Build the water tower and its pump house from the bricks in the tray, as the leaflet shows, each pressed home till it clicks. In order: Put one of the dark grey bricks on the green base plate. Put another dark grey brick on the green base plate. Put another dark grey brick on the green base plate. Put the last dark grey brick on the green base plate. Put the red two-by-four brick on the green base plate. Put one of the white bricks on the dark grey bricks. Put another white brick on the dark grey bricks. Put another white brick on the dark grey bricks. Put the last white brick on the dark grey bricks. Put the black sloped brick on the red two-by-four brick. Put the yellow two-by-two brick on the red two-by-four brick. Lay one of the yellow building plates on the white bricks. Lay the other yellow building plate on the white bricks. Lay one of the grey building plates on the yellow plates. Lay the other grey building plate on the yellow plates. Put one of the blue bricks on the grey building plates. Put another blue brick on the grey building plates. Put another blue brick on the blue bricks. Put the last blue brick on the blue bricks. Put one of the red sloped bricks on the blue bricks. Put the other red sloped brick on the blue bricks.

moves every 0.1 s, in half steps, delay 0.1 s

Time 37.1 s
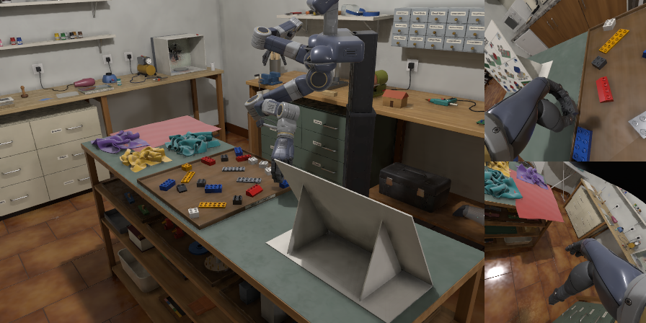C523 R541599837500600500401500513096t515488623i521606624m504606625r487607622l472604602e521556782 L530657577500600501525499597026t515475624i524435625m507434625r490458556l478459551e509619666

L599500410498476500500e498510372
L599500410498476500500e509504374
L599500410498478500500e520498376
L599500410498478500500e530492380
L599498410498478500500e540488387
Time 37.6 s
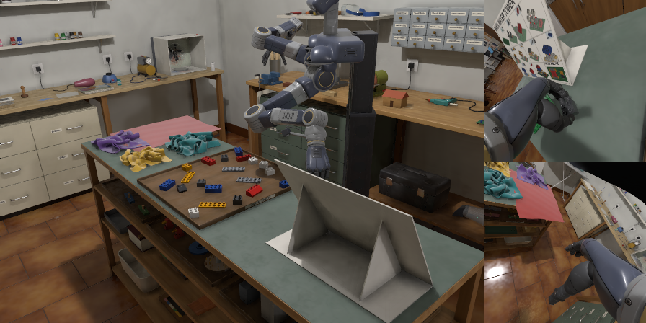C523 R541599837500600500401500513096t515488623i521606624m504606625r487607622l472604602e521556782 L556657552500600501504499600026t515475624i524435625m507434625r490458556l478459551e512619630

L597498411498478498500e548486395
L597498411498478498500e555484402
L597498411498480500500e562480407
L597498411498480500500e571478411
L597500411498482498500e577478421
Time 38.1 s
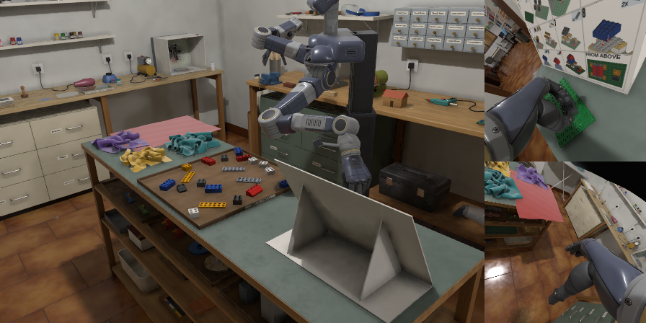C523 R541598837500600500401500513096t515488623i521606624m504606625r487607622l472604602e521556782 L583657528500600501485499599026t515475624i524435625m507434625r490458556l478459551e529614603

L588504418498484498500e577480435
L576510429498486500500e574484449
L554520449498490500500e555496469
L533528469498494498500e534506485
L514528485
